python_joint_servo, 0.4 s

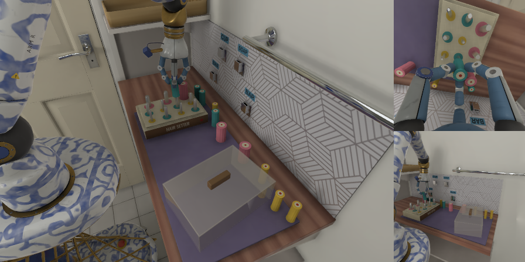R joints -30 29 16 88 -5 69 -44, 406 322 157, -10 -3 -99, 0 100 -3, 21, tips 0 -17 146, 16 10 146, -17 10 146. Torso joints 528. Base. Camera 430 -358 523, 5 75 -66, 99 -10 -3
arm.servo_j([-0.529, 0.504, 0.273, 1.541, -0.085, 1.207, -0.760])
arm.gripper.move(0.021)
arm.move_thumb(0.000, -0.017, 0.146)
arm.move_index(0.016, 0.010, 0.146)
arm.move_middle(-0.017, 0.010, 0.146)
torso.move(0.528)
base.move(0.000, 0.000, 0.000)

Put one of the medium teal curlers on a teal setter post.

arm.servo_j([-0.529, 0.535, 0.270, 1.583, -0.094, 1.134, -0.757])
arm.gripper.move(0.006)
arm.move_thumb(0.000, -0.010, 0.143)
arm.move_index(0.007, 0.004, 0.141)
arm.move_middle(-0.007, 0.005, 0.141)
